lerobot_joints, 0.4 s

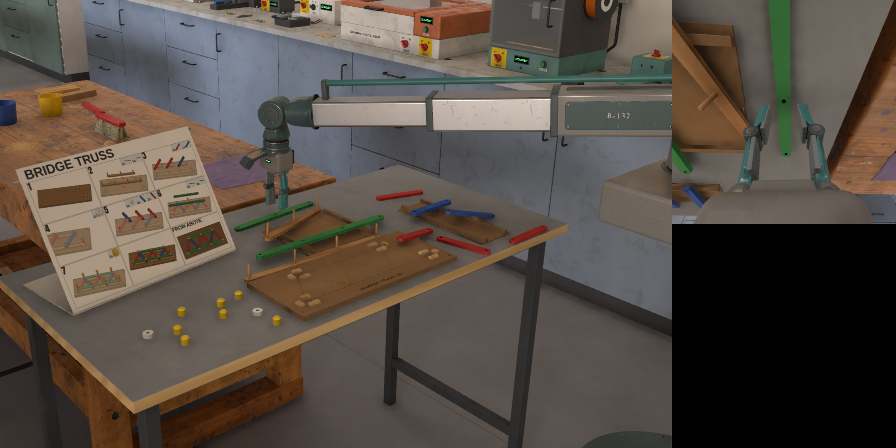R joints -32 85 249 254 0 -84 -63, 867 504 43, 0 1 -100, 100 9 0, 34. Torso joints 671. Base. Camera -704 1674 790, 70 -61 -38, -65 -76 1
{"j1.pos": -31.6, "j2.pos": 84.6, "j3.pos": 248.7, "j4.pos": 254.2, "j5.pos": 0.2, "j6.pos": -84.4, "j7.pos": -63.4, "grip.pos": 35, "t1.pos": 670.7, "forward.pos": 0.0, "left.pos": 0.0, "turn_left.pos": 0.0}

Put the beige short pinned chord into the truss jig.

{"j1.pos": -34.2, "j2.pos": 86.7, "j3.pos": 217.4, "j4.pos": 222.9, "j5.pos": 2.1, "j6.pos": -84.4, "j7.pos": -74.4, "grip.pos": 41, "t1.pos": 670.6, "forward.pos": 0.0, "left.pos": 0.0, "turn_left.pos": 0.0}
